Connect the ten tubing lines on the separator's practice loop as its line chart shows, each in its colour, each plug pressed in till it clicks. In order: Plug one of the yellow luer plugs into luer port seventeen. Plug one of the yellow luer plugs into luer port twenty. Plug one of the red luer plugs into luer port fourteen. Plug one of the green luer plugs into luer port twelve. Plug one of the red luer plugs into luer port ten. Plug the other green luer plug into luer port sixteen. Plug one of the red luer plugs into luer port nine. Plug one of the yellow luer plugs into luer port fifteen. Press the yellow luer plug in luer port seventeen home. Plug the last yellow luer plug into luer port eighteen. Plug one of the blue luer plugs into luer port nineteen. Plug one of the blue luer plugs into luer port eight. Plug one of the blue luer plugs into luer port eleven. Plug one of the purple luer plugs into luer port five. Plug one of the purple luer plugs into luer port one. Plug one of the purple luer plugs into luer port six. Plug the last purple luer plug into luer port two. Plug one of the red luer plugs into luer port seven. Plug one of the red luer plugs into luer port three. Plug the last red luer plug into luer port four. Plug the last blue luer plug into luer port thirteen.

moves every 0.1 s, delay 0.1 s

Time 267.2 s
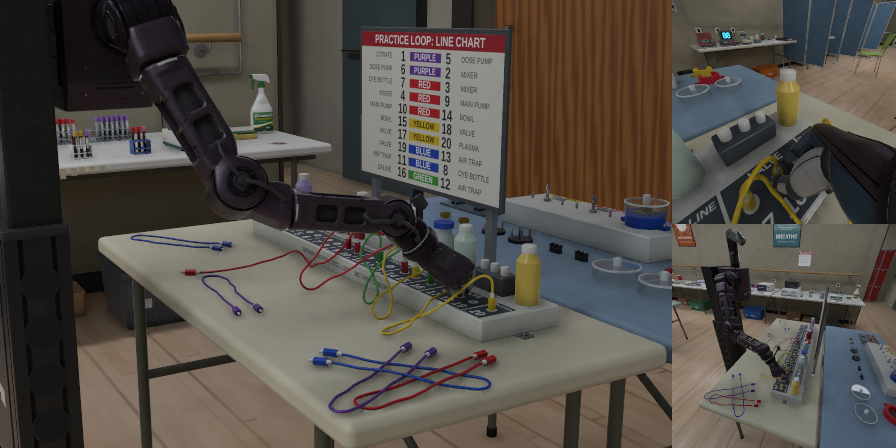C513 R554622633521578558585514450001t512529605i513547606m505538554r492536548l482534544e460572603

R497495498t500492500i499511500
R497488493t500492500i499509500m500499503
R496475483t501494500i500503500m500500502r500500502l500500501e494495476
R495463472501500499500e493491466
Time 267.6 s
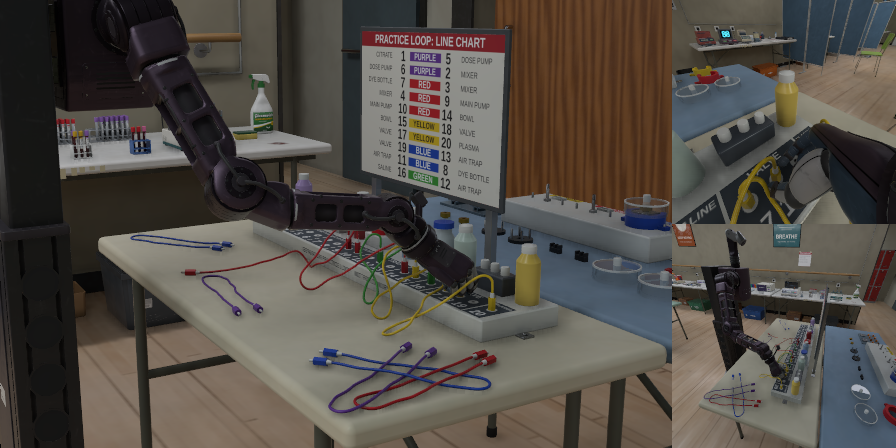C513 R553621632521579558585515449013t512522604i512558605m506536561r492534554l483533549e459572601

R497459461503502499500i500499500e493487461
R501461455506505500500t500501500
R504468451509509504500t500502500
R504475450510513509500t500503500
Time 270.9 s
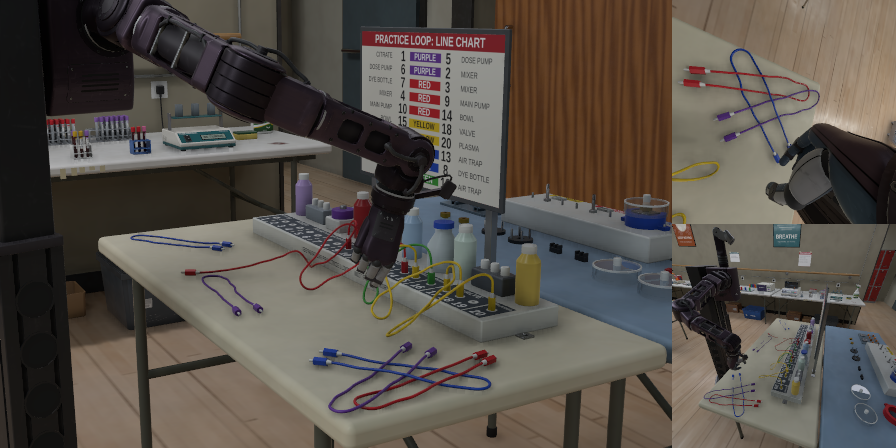C513 R515601588479573565481563424014t513521604i513558605m506537562r492534555l482533550e470527552

B463463579
B461461584
B461460585
B461461584
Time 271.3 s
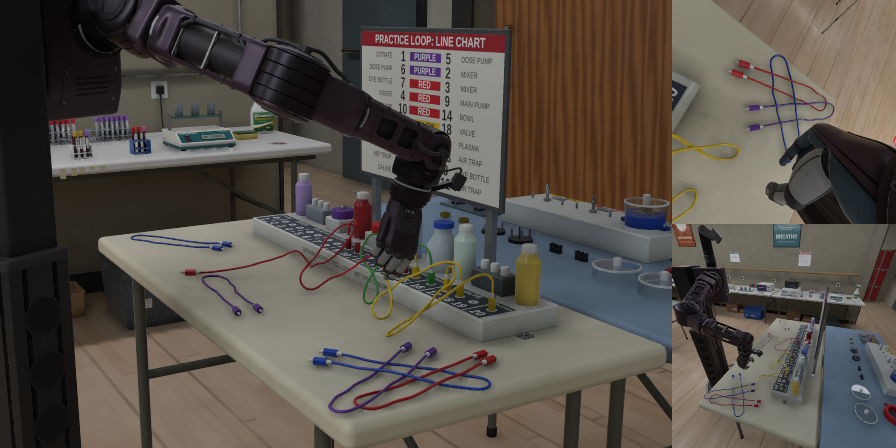C513 R520601598465573559499563422014t513521604i513558605m506537562r492534555l482533550e484527552

B461460585
B461461585
B462463581
B464465577
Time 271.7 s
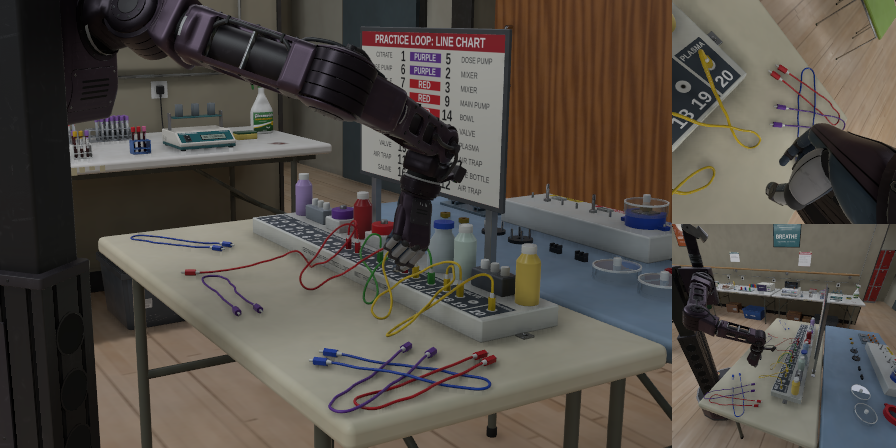C513 R523601609451573549518563424014t513521604i513558605m506537562r492534555l482533550e499527556

B467467571
B469470565
B472473559
B476477550
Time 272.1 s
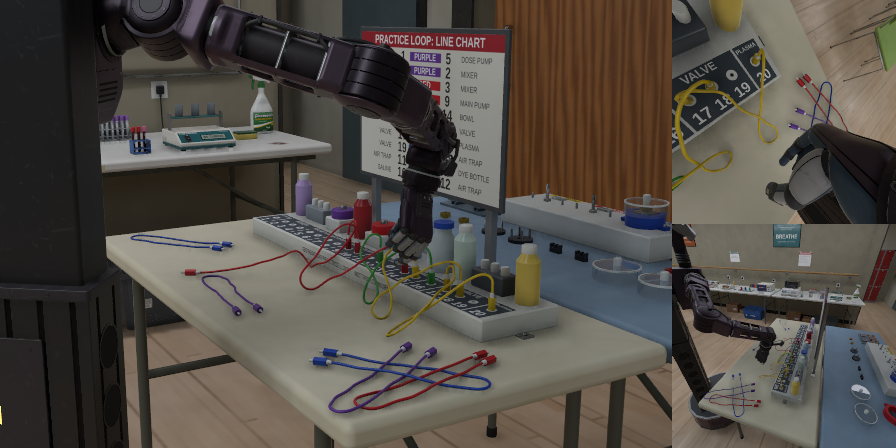C513 R524601619443573538533563429014t513521604i513558605m506537562r492534555l482533550e511527563

B479481543
B483485534
B488489525
B493493515
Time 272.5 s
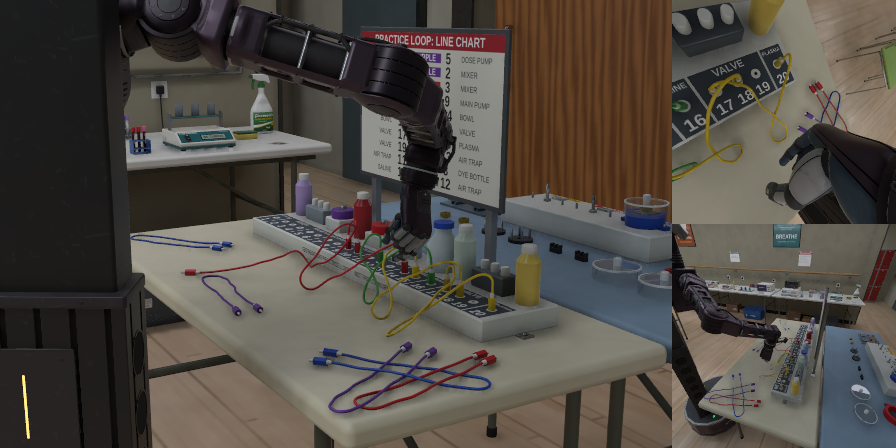C513 R523601625439573531541563434014t513521604i513558605m506537562r492534555l482533550e518527568

hold
hold
hold
hold
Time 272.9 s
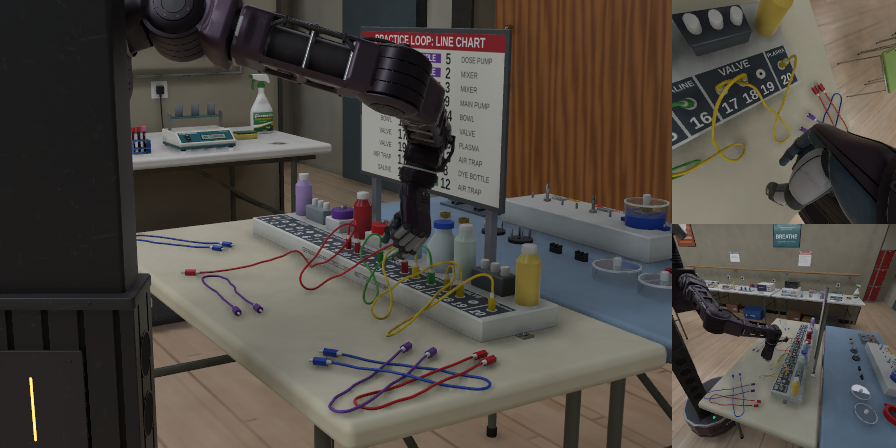C513 R523601626438573530542563434014t513521604i513558605m506537562r492534555l482533550e519527569

hold
R499500498
R497499496e502493499
R496499494e503489498
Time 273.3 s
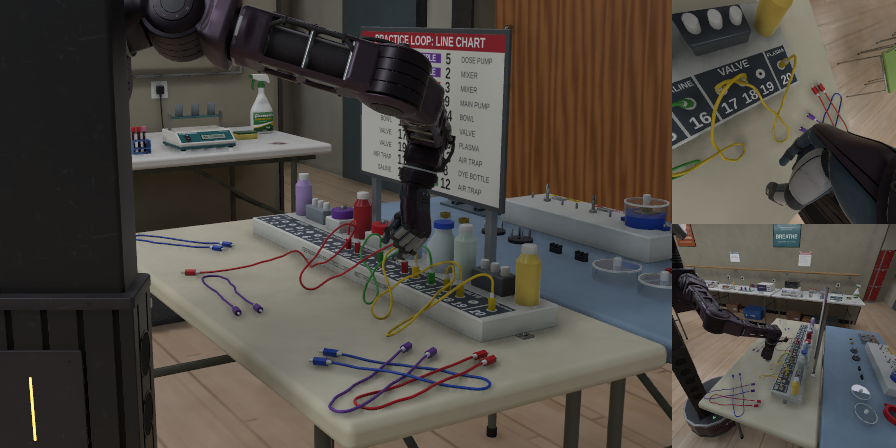C513 R523602625438573530542563434014t513521604i513558605m506537562r492534555l482533550e519527569

R495500490499500500500e503488497
R490504480496503503500e502489493
R485507469492508506500e501490489
R482510461487513510500e501491492
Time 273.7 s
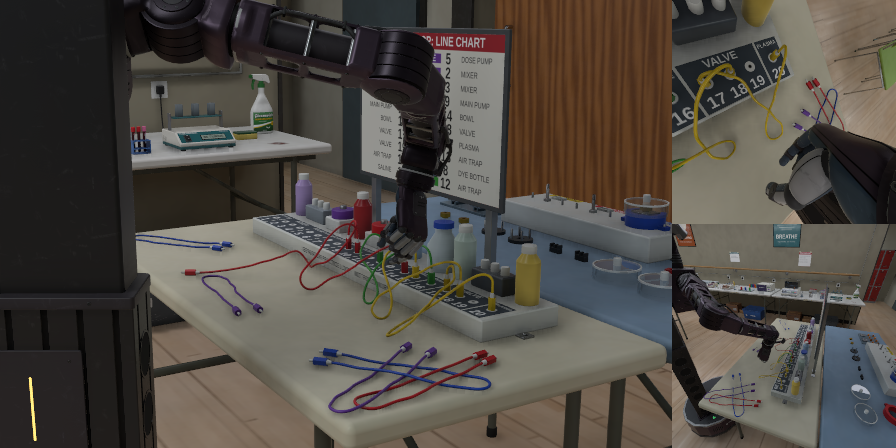C513 R520603620437572529539561431014t513521604i513558605m506537562r492534555l482533550e520522567

R481512458483517512500e502490500
R481513458480519512500e501494502
R481513459479519511500e501496506
R481512459479519509500e501500506
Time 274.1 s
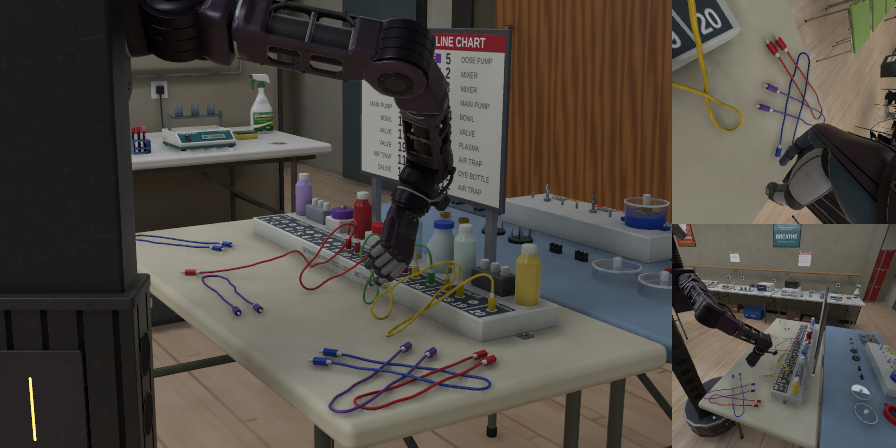C513 R513608603433569528512547412014t513521604i513558605m506537562r492534555l482533550e520519565

R482511460479519507500e500502503
R482511461478520506500e499506501
R482512462477520504500e498509499
R482515464477520502500e496514494
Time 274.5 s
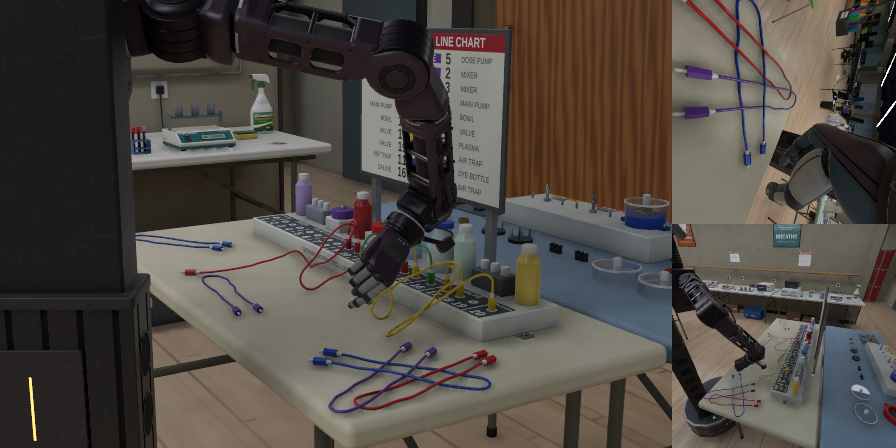C513 R506613588434571526483519403014t513521604i513558605m506537562r492534555l482533550e521520567

R482519467478519501500e494522492
R485523476484514501500e492528492
R489524488490508500500e491530495
R493518496495503500500e493522498
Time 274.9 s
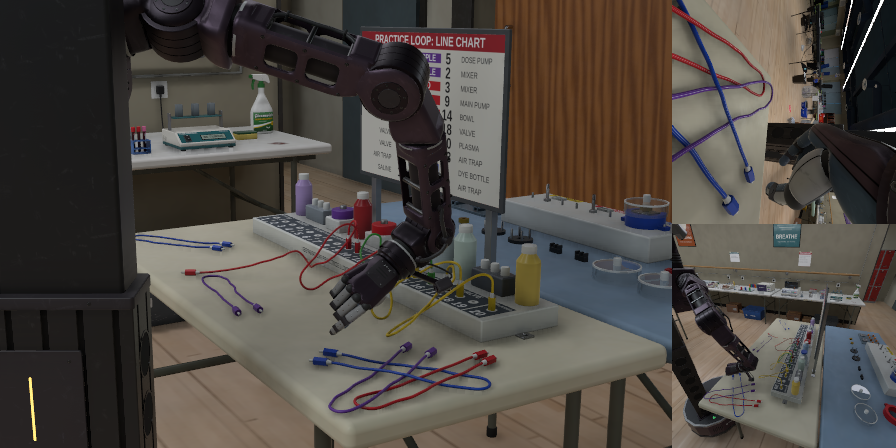C513 R500621576438576522461494408014t513521604i513558605m506537562r492534555l482533550e519527564

R496511500e495512500
R498504500e498504501
hold
hold
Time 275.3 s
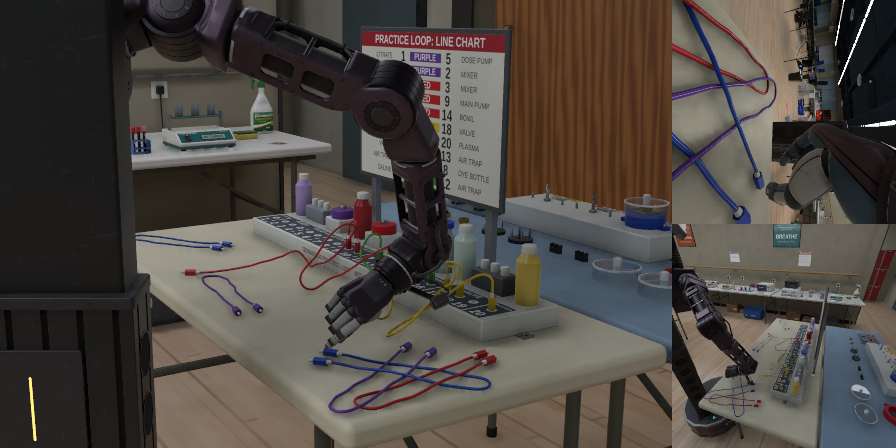C513 R499625575439576520460492409014t513521604i513558605m506537562r492534555l482533550e517533564

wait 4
R499499501
hold
hold
R495502502
R491505503500501499500
R488509504e498507503
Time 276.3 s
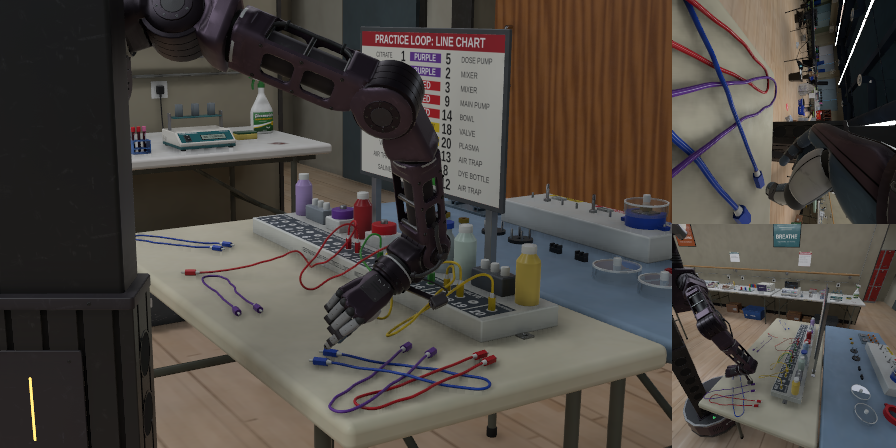C513 R498625576439576520460492409014t513521604i513558605m506537562r492534555l482533550e517533564

R487512504500502500500e496511504
R490515503e494515505
R495516501e493517504
R498513500e494514503
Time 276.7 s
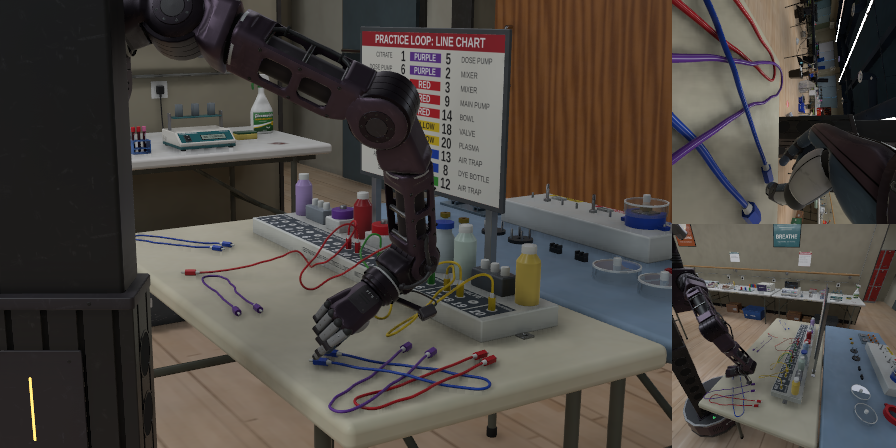C513 R494631577439576522458492410014t513521604i513558605m506537562r492534555l482533550e515537565

R499508500
hold
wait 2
Rt501503500i500496500
hold
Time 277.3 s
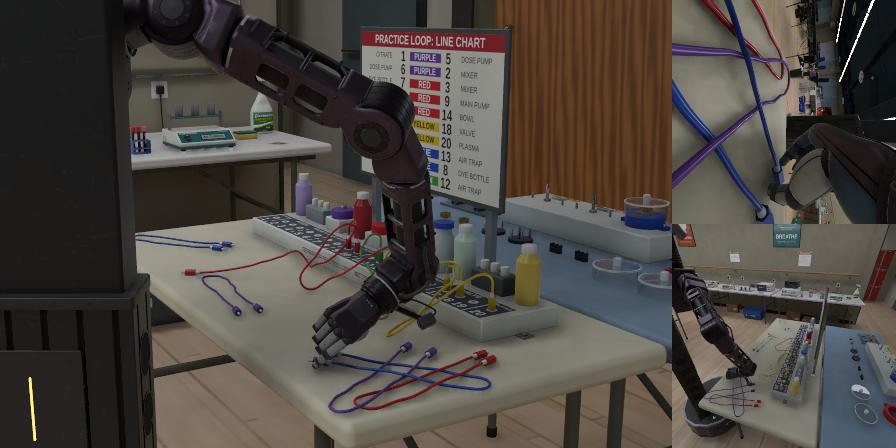C513 R494633577439576522458492410013t511522604i513558605m506537562r492534555l482533550e514541566

Ri500496500
R499500500t501503500i500496500
Ri500496500
Rt502503500i501496500
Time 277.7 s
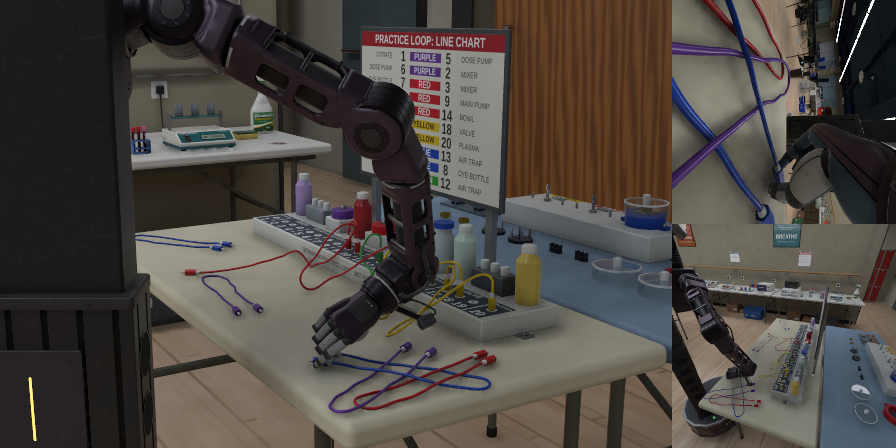C513 R494634577439576522458492410009t511524604i513554605m506537562r492534555l482533550e514541566

Rt502503500i501496500
Rt502504500i501496500
Ri500496500
Rt502500500i500499500
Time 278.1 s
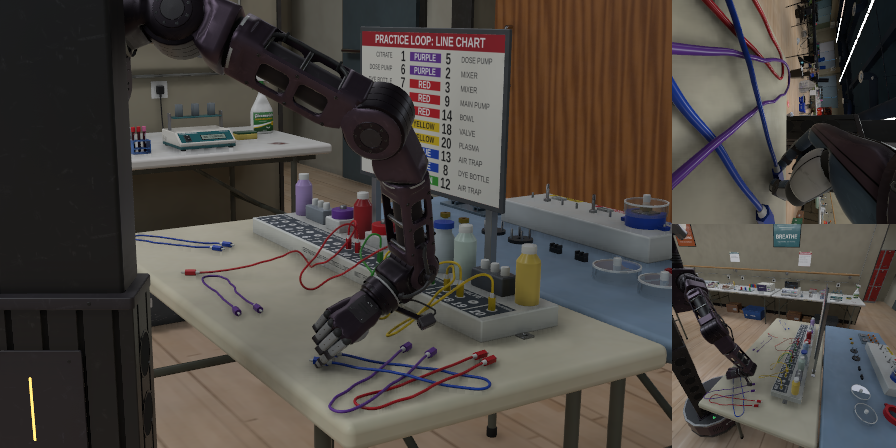C513 R494634577439576522458492410004t511526604i514549605m506537563r492534555l482533550e513541566

Rt502507498i501493497m500500499r500500499l500500499
Rt503515495i502486494m500500497r500500497l500500498
Rt503516495i502485494
Rt502510497i501492497m500500497l501500498
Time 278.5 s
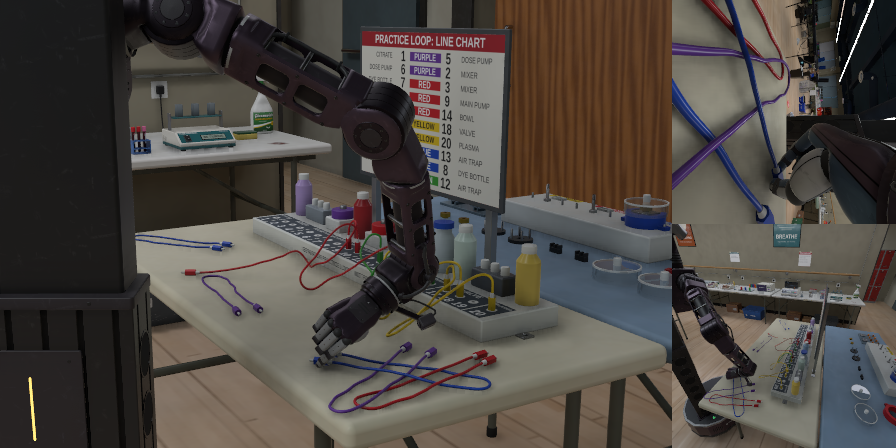C513 R494634577439576522458492410002t511527604i514547605m506537561r492534554l482533549e514541566

Rt502507498i501494498m500500497r500500498l501501498
Rr500500498
Rm500500497r500500498l500500498
Rr500500498l500500498
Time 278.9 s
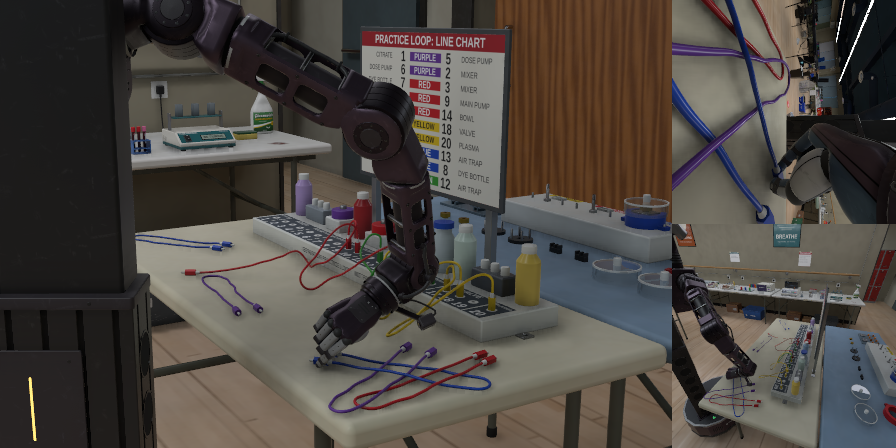C513 R494634577439576522458492410002t511528604i513547605m506537557r492534551l483533546e513541566

hold
R499499501m500500498r500500498l500501498
R500494501
R501487502
R505476504502496501500m500501498r500501499l500501499
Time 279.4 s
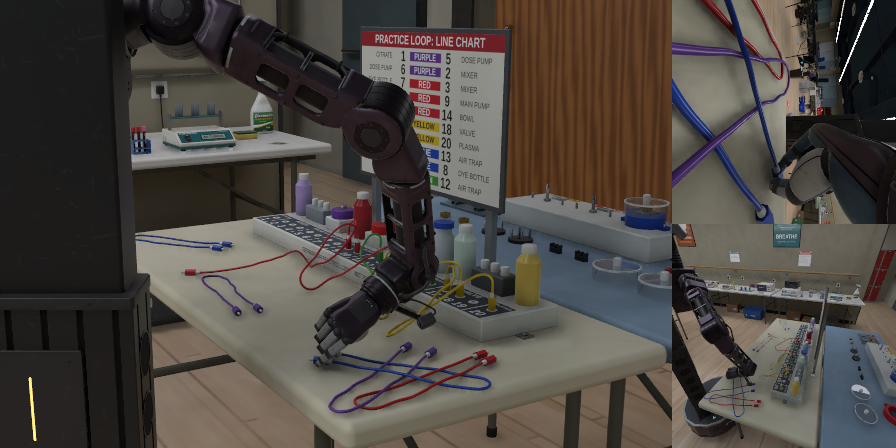C513 R494633577439576522458492410002t512527604i513547605m506537555r492534549l482534544e514540566

R510468508506491502500
R512469509511483504500t501508497i501493497
R512475510515477506500t502510497i502491497r499501499
R511481509517473507500t501512496i502489495
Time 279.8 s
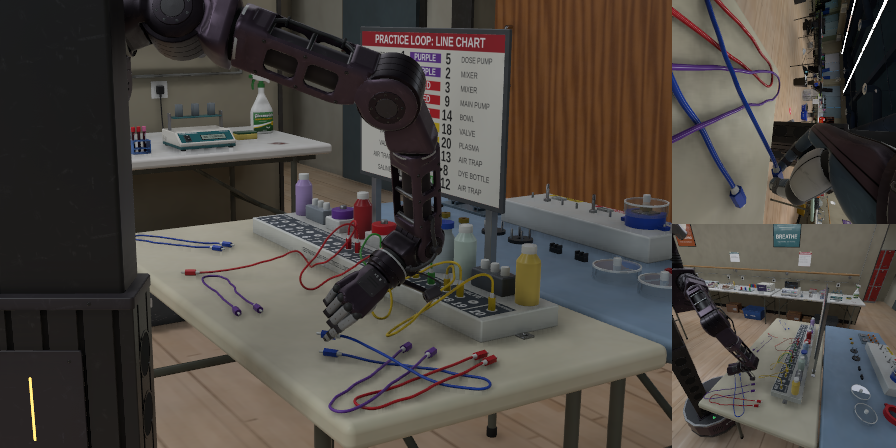C513 R498622579435573520469498405003t512528604i513547605m506538553r492535548l482535543e518529568

R511483509518472507500t501514496i502487495
R511484509518472507500t502515495i502485494r500501500
R511485509517473508500t503517494i503484493
R510486510517473508500
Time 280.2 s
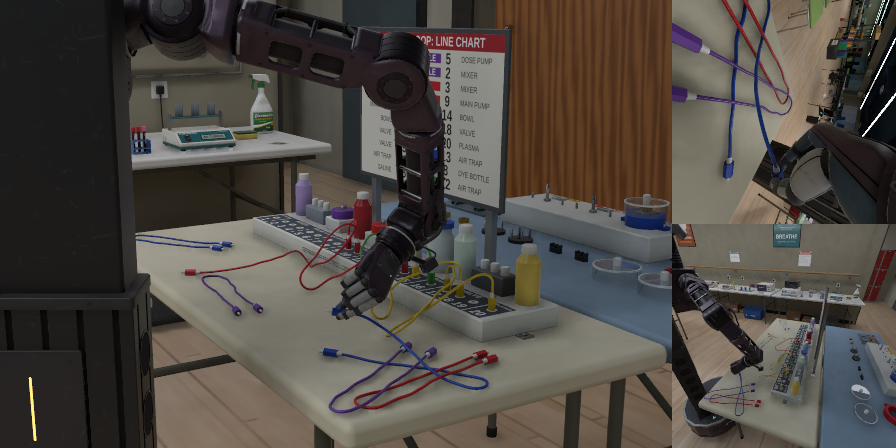C513 R502615582423563509505521402002t511528604i513547605m506538553r491535547l482535543e520523571

R511487510517473509500t502514495i502486494
R510487510518473509500t501508498i501492497
R510488509517474510500t501506498i501494497
R510488510517474510500
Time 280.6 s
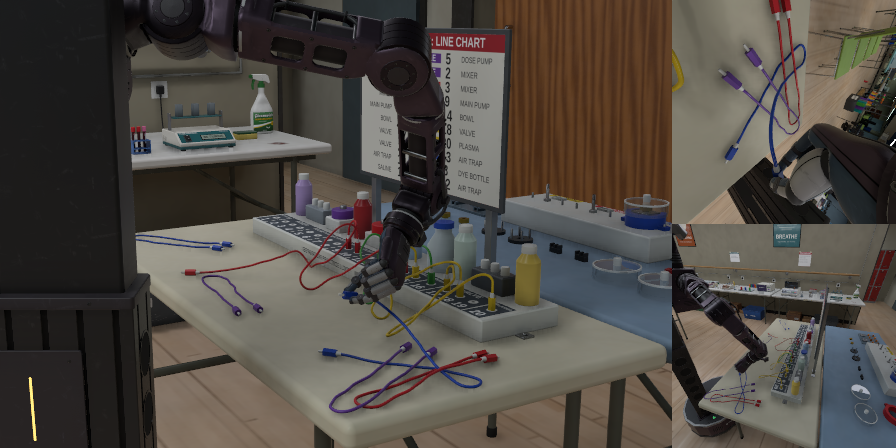C513 R506609586415552493535545418002t511528604i513547605m506538553r491536547l482535543e521518573

R511489510517474511500i501493498
R510490510516473511500
R510490510516472511500
R510491511515472510500
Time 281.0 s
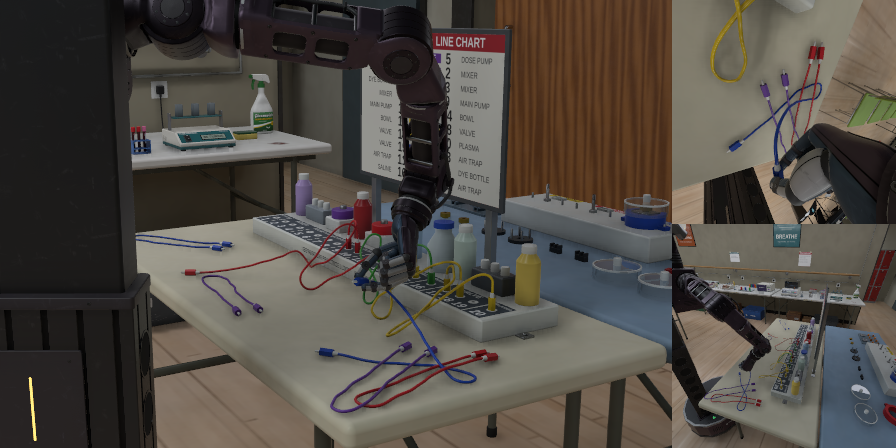C513 R511605589414543472551567446002t512528604i513549605m506538553r491536547l482535543e521515575

R510491511515473510500
R510492511514472510500
R509492511513471509500
R509493512513470508500
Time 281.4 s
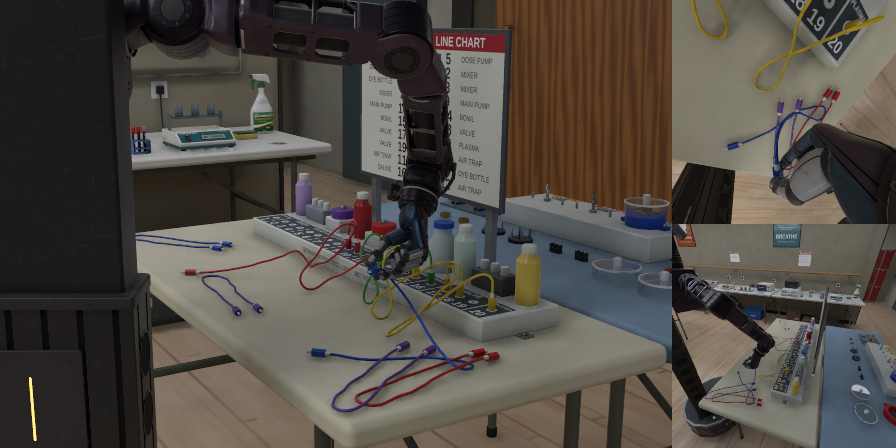C513 R516601592423539449554582482002t512528604i513549605m506538553r491536547l482535543e521513576

R510493511512470508500
R510494511511470507500t499505499i501491497
R510494511510469506500
R510495511509469506500
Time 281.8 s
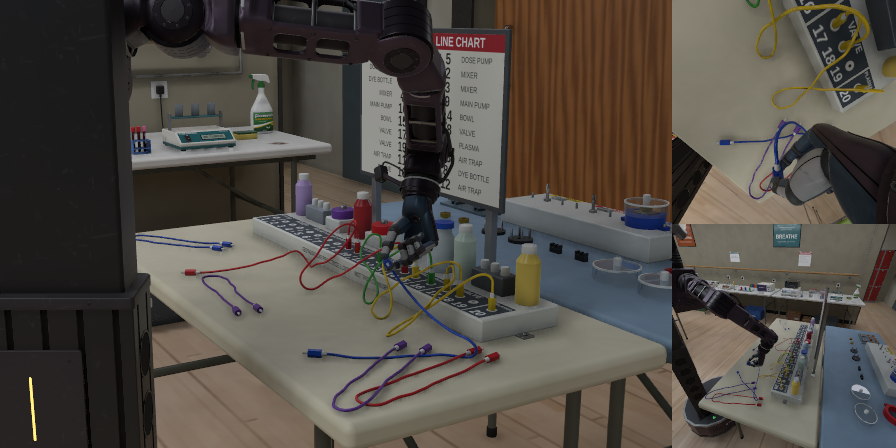C513 R521599596445542428544588517002t512528604i513548605m506538553r491536547l482535543e521513576

R510496511508468505500
R510497511506468505500t500507498i501493497
R509498511505467504500
R509498510504467504500
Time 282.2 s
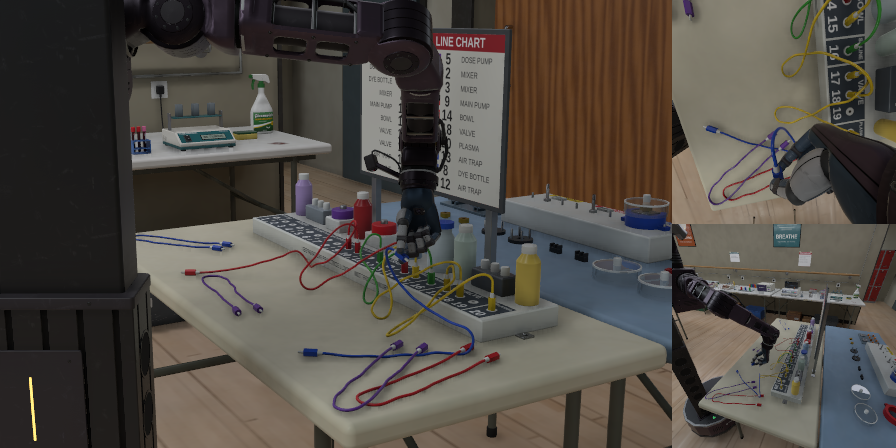C513 R526598600476548416524587542003t511527604i513547605m506538553r491536547l482535543e521513577

R509498510503467503500
R509499510501467503500
R509500509500467503500
R509500508499467503500
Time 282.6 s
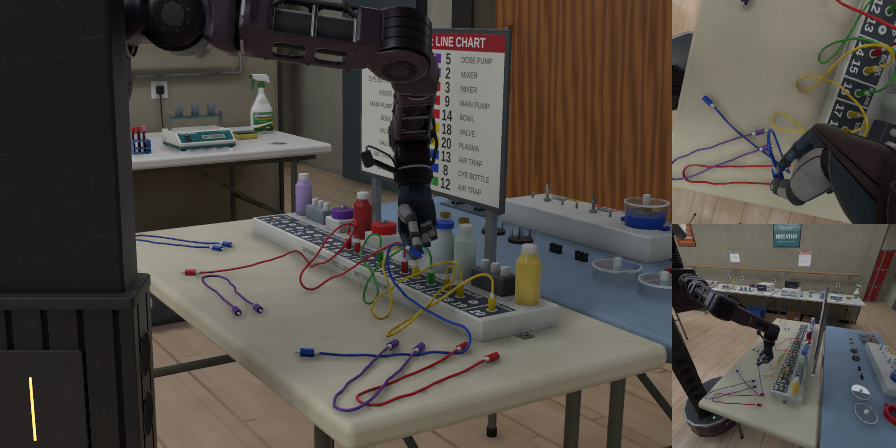C513 R531597604512551415498586551003t510527604i514547605m506538553r491536547l482535543e521516577

R509499508498467503500
R508499508496467503500
R509499507495467502500
R509500507494467502500
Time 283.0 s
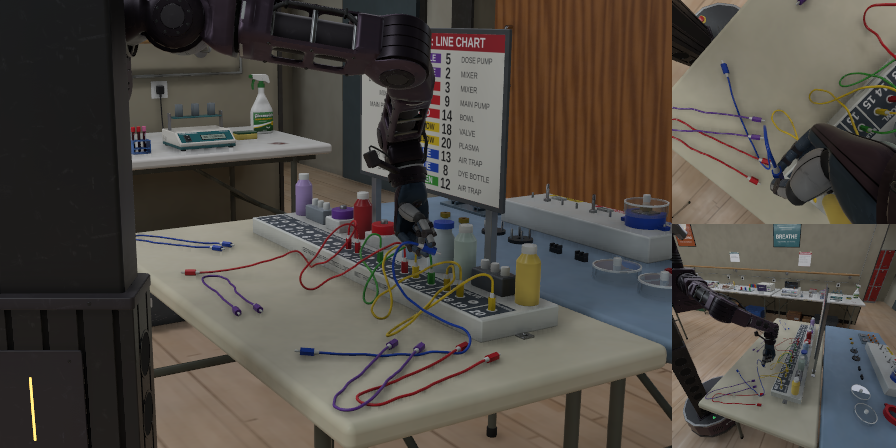C513 R536597608547550427473587542003t510528604i514547605m506538553r491536547l482535543e521518577

R509500506493468502500
R509501506492468502500
R509500506491468501500
R509500506490468500500
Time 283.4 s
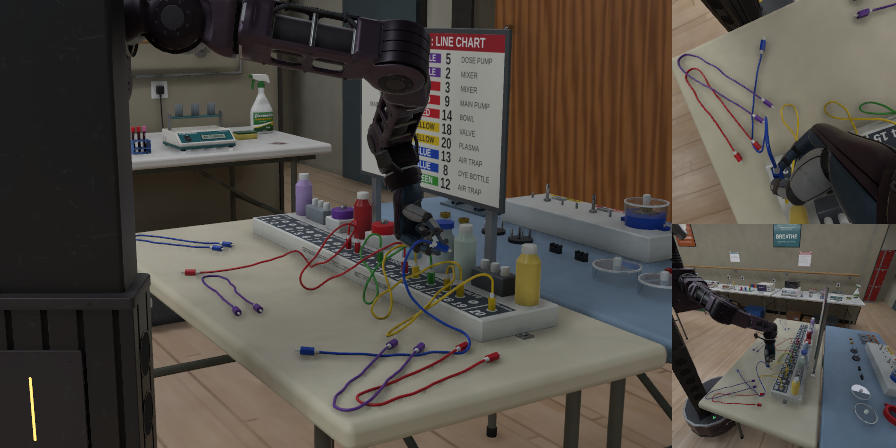C513 R541597611573546449457588518003t510528604i514547605m506538553r491536547l482535543e520520577

R509501505489469500500t502507498i501494498
R509501504488469500500
R508501504487469500500
R509500504486469499500
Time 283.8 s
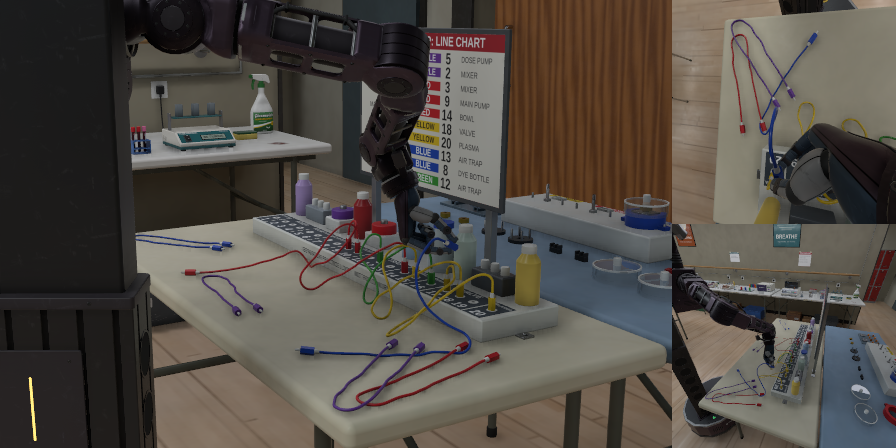C513 R546598614589541479455588485003t511528604i514548605m506538553r491536547l482535543e520521577

R509500504485470498500
R509500504485471498500
R508501504484472498500
R508501504482472498500
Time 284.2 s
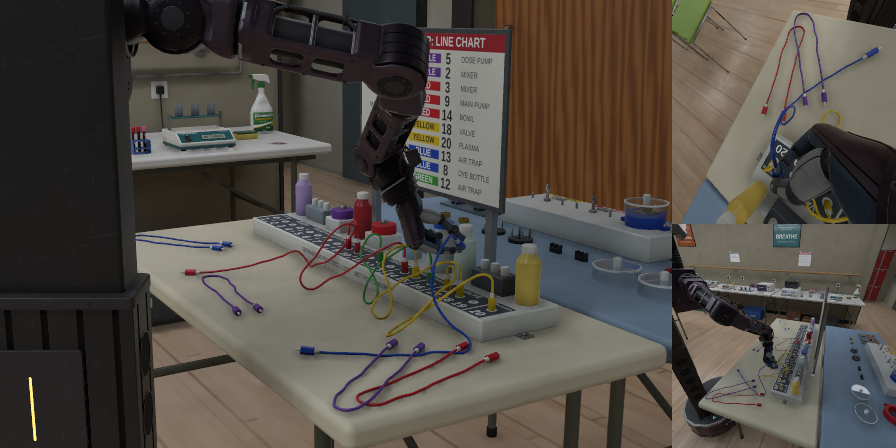C513 R550598617592538509470582452003t511528604i514548605m506538553r491536547l482535543e520521577

R508501504481473498500
R508501504480474497500
R507501503480475497500
R507503503478475497500
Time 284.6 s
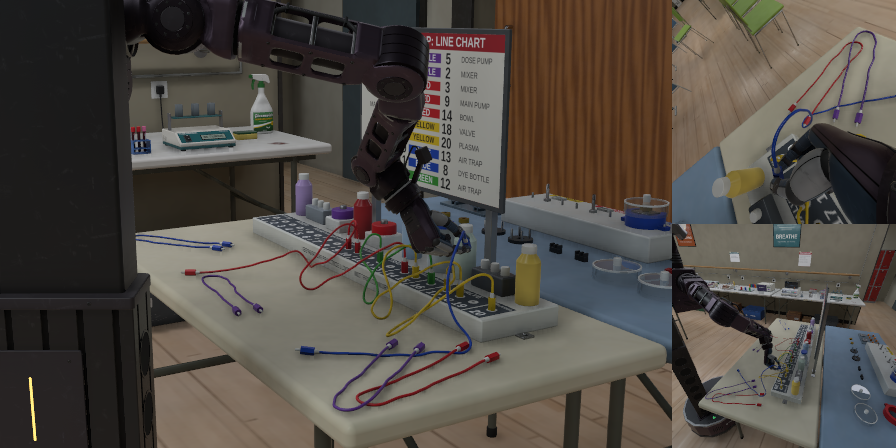C513 R553599619585541532496567426003t511528604i514548605m506538553r491536547l482535543e520522577

R507503504477475497500
R506505504477476497500
R505506503477477496500
R504509503476477496500
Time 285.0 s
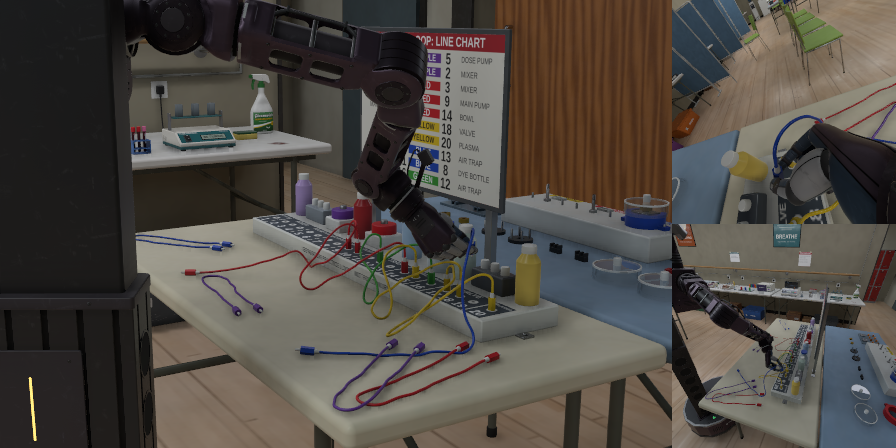C513 R556601621574550545526541413003t511528604i514548605m506538553r491536547l482535543e519524577

R503511503476477497500
R501516502476477497500
R499521500479479497500
R495526498486485498500t501508498i501493498
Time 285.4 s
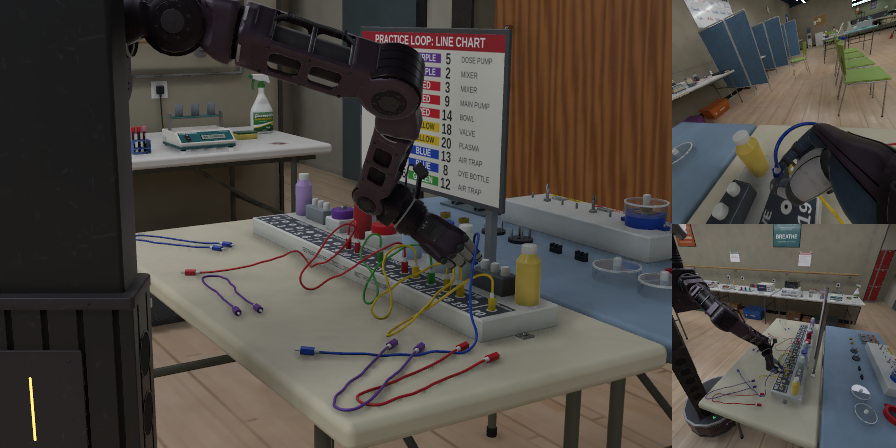C513 R557606622561563548554511417003t511528604i514548605m506538553r491536547l482535543e518528577

R493526497493493499500i501494498
R493519497
R495511498t502508498i501492497
R497504499500500500500
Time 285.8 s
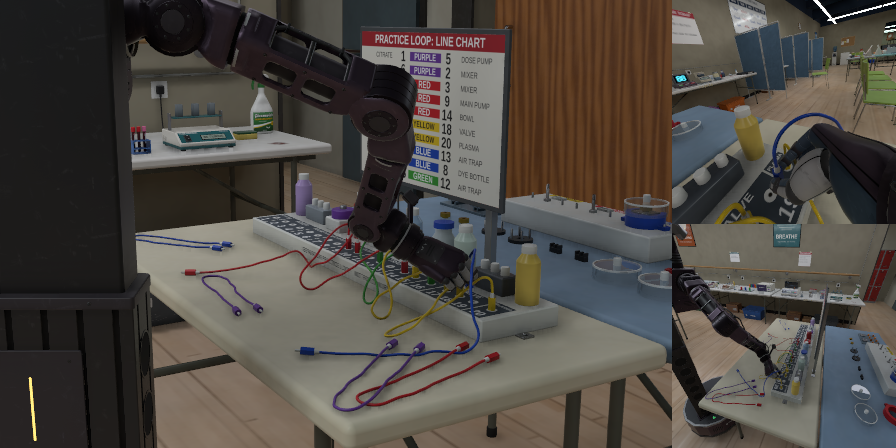C513 R555615622556568547565499424002t511528604i514548605m506538553r491536547l482535543e516536577

hold
hold
hold
hold
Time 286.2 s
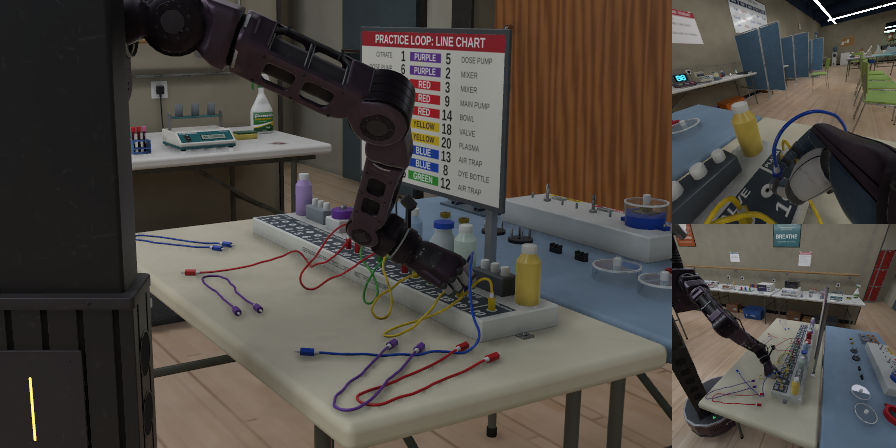C513 R555617621556568547565499424003t511528604i513547605m506538553r491536547l482535543e515537577

hold
hold
hold
hold
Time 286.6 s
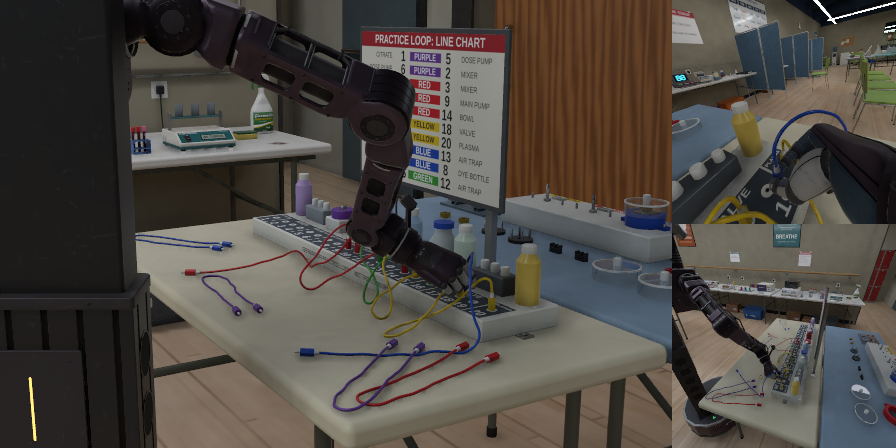C513 R555617621556568547565499424003t511528604i513547605m506538553r491536547l482535543e515537577

hold
hold
hold
hold
